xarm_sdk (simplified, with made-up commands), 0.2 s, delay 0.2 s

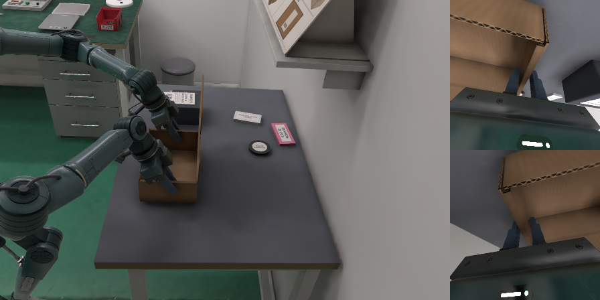R 594 22 881, 47 1 -89, 0 100 1, 22. L 599 253 877, 47 0 -88, 1 100 0, 22. Base. Camera 637 -713 1605, 9 77 -63, 100 -6 8
right.set_servo_cartesian([593.9, 22.3, 880.9, 179.3, 27.7, 179.4])
right.set_gripper_position(170)
left.set_servo_cartesian([598.9, 252.7, 877.3, 179.7, 28.0, 179.3])
left.set_gripper_position(169)
base.move(0.0, 0.0, 0.0)

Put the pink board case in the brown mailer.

right.set_servo_cartesian([533.8, -37.9, 942.3, 175.1, 23.3, 171.4])
right.set_gripper_position(356)
left.set_servo_cartesian([528.0, 272.8, 933.0, 183.9, 24.0, 195.6])
left.set_gripper_position(478)
base.move(-0.2, -0.1, 0.0)
